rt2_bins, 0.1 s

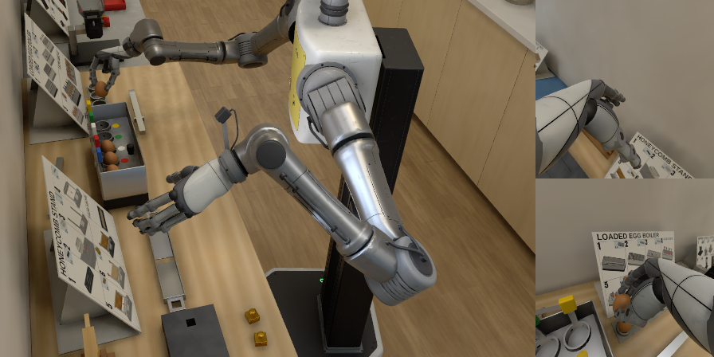R 698 -377 197, 29 35 -89, 86 -51 8, 29, tips 15 28 134, 26 70 135, 6 75 135, -11 46 60. L 427 477 495, 74 -36 -56, -41 -91 5, 104, tips 9 10 133, 25 -112 135, 6 -113 135, -11 -113 131. Base. Camera 296 1324 1267, -7 -76 -65, -100 4 6

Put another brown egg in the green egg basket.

0 122 148 135 127 128 117 220 128 128 128 128 128 128 128 128 128 128 128 128 128 128 128 128 128 128 0 128 128 128 128 128 128 128 128 128 128 128 128 128 128 128
